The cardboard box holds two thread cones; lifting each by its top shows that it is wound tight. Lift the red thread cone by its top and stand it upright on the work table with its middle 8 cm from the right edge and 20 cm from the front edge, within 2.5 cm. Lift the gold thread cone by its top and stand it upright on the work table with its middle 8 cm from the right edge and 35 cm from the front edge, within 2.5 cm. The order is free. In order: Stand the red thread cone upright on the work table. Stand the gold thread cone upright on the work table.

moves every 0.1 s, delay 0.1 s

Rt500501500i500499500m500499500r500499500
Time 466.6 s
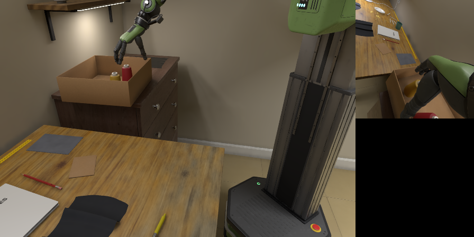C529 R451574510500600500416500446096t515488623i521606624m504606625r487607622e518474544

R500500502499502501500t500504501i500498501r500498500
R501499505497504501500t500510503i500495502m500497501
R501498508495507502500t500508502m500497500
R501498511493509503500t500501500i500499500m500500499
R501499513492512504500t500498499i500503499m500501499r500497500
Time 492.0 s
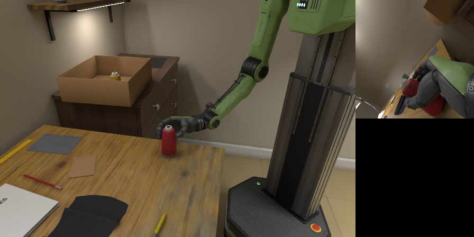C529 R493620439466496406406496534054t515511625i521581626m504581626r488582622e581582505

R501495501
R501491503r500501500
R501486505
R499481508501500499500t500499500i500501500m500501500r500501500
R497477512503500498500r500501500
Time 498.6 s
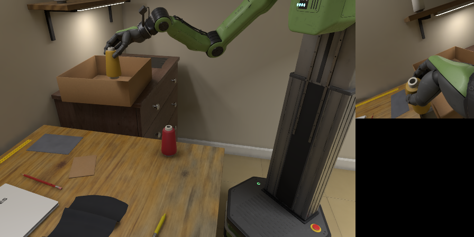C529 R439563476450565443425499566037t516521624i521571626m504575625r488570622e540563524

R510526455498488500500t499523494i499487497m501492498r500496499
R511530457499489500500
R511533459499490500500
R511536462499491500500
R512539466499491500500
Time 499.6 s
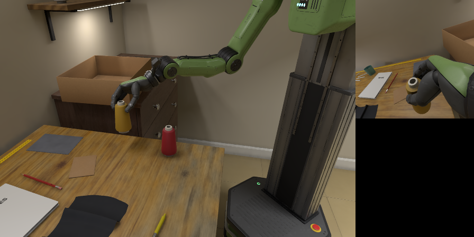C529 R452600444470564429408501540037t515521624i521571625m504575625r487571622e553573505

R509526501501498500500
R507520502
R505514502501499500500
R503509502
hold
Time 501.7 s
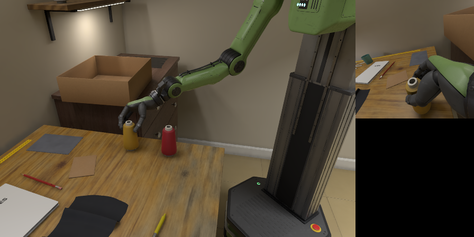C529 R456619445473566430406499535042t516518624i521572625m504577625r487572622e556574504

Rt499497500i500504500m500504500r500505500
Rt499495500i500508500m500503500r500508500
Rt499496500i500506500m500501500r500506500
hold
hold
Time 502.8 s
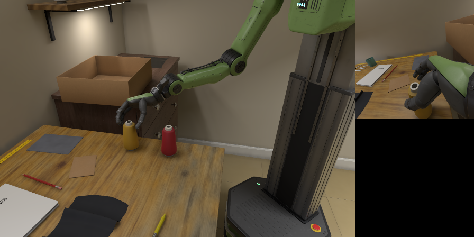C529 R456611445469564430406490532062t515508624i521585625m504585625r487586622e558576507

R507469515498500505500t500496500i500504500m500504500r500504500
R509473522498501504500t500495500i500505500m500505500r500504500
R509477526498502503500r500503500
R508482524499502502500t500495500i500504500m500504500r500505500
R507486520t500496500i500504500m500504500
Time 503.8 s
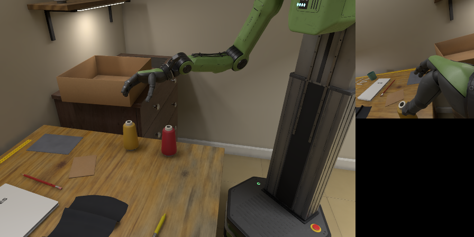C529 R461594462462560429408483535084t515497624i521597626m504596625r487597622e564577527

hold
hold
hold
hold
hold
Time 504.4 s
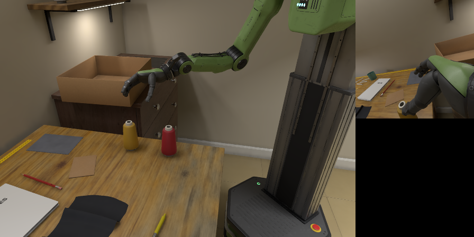C529 R461594462462560429408483535084t515497624i521597626m504596625r487597622e564577527

done
